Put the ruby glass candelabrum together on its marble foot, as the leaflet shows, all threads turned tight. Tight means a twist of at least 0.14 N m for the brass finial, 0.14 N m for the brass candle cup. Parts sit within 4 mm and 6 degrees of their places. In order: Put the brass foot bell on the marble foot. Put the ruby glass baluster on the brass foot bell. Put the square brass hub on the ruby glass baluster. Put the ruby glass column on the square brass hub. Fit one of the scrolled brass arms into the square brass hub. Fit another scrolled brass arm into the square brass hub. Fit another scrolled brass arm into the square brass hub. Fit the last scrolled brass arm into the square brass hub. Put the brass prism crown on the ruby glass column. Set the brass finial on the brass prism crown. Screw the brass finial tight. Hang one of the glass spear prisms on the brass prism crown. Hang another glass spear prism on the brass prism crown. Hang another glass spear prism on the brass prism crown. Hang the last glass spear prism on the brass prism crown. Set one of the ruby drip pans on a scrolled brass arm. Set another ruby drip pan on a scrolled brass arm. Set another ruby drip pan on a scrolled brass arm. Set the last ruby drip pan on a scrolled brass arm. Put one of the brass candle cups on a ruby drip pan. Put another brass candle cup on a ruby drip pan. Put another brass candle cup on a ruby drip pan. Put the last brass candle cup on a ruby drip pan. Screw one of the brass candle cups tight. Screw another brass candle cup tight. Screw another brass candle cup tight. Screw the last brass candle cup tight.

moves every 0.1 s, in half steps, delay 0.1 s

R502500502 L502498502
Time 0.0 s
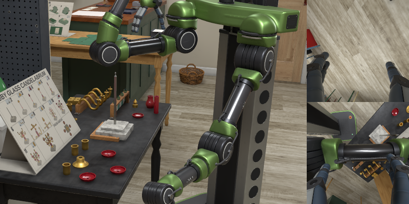C518 R497579740500600500418500442126t500425646i512574647m488574647e452601712 L504729538473588461575545548126t500575645i512426647m488426647e558663620

R502498502 L502496502
R502492502e500496500 L502490502e498488498
R502482502e500486500 L500480500e498478498
R502470502e500474500 L500468500e496466498
R502460502e500464500 L500458500e496456498
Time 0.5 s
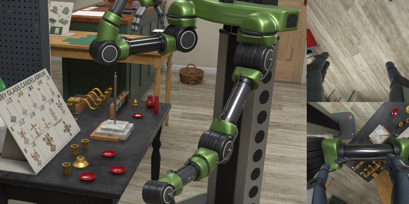C518 R497577740500600500418500442126t500425646i512574647m488574647e452599712 L504727538473588461575545548126t500575645i512426647m488426647e558661620

R502450502e500454500 L502448502e498450498
R502440502e500446500 L502440502e498446498
R502434502e500440500 L502434502e498444500
R502436502e500440500 L502434502e498444498
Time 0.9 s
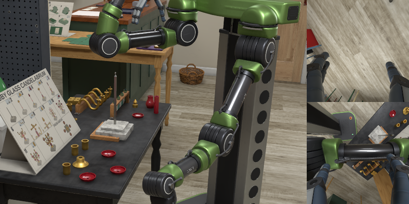C518 R497568740500600500418500442126t500425646i512574647m488574647e452590712 L504718538473588461575545548126t500575645i512426647m488426647e558653620

R502440502e500446500 L502438502e498442498
R502446502e500450500 L502444502e498442498
R502446502e500450500 L500444502e496442498
R502448502e500452500 L500446502e496442498
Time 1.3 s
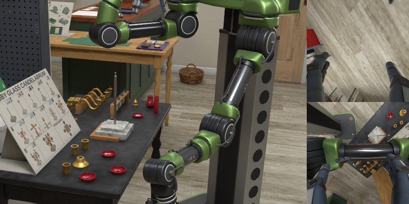C518 R497558740500600500418500442126t500425646i512574647m488574647e452580712 L504708538473588461575545548126t500575645i512426647m488426647e558644620

R502446502e500450500 L500444502e496442498
R502444502e500448500 L502442502e498442498
R502444502e500450500 L502444500e498442498
R502446502e500452500 L502446500e498442498
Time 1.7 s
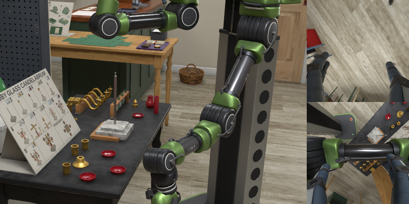C518 R497549740500600500418500442126t500425646i512574647m488574647e452571712 L504699538473588461575545548126t500575645i512426647m488426647e558635620

R502448502e500454500 L502448500e498442498
R502446502e500450500 L502444502e498442498
R502446502e500450500 L502444502e498442498
R502444502e500448500 L502442502e498442498
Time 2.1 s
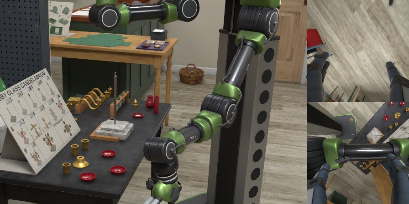C518 R497540740500600500418500442126t500425646i512574647m488574647e452562712 L504690538473588461575545548126t500575645i512426647m488426647e558626620

R502446502e500450500 L502444502e496442498
R502444502e500450500 L500442502e496442498
R502446502e500452500 L500444502e496442498
R502446502e500450500 L500444502e496442498
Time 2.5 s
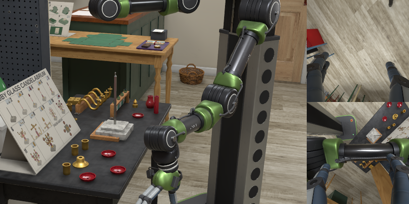C518 R497531740500600500418500442126t500425646i512574647m488574647e452553712 L504681538473588461575545548126t500575645i512426647m488426647e558617620

R502446502e500450500 L502444502e498442498
R502446504e500452500 L502444502e498442498
R502444504e500450500 L502442502e498442498
R502444504e500450500 L502442502e496442498
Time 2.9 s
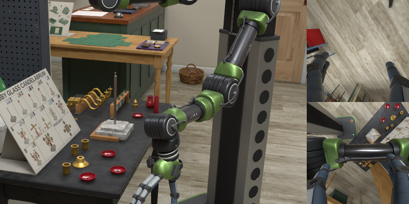C518 R497522740500600500418500442126t500425646i512574647m488574647e452544712 L504672538473588461575545548126t500575645i512426647m488426647e558608620

R502446502e500450500 L502444502e496442498
R502446502e500452500 L502446502e496442498
R502446502e500452498 L502446502e496442498
R502448502e500452500 L502446502e496442496
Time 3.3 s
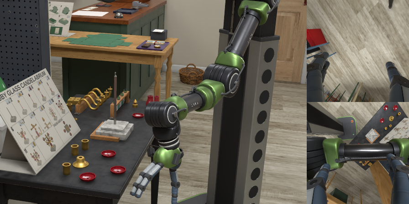C518 R497513740500600500418500442126t500425646i512574647m488574647e452535712 L504664538473588461575545548126t500575645i512426647m488426647e558599620

R502452502e502458500 L502450502e496442496
R502460502e502466500 L502458502e496442496
R502470502 L502468500e496454496
R502482502 L500480500e496470496
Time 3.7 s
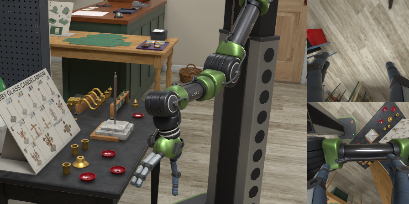C518 R497506740500600500418500442126t500425646i512574647m488574647e452528712 L504657538473588461575545548126t500575645i512426647m488426647e558591620

Le496486496
L500494502
hold
hold
hold
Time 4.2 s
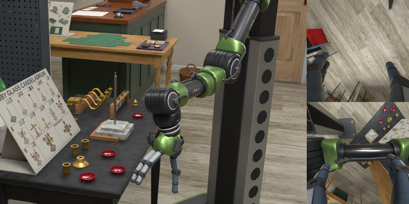C518 R497506740500600500418500442126t500425646i512574647m488574647e452528712 L504656538473588461575545548126t500575645i512426647m488426647e558590620

R502504498497506488500t500508500i500492500m500492500 L505500525496508496500t500491500i500509500m500509500
R501510490495510473500t500512500i500488500m500488500 L510504550495518491500t500488500i500512500m500512500
R493522477491520453500t500511500i500489500m500489500 L514512588490534483500t500489500i500511500m500511500
R482532468487526438500t500510499i500490499m500490499 L515516613486544478500t500489499i500511499m500511499
R463544455481536423500t500511500i500489500m500489500 L517520633485552474500t500489500i500511500m500511500
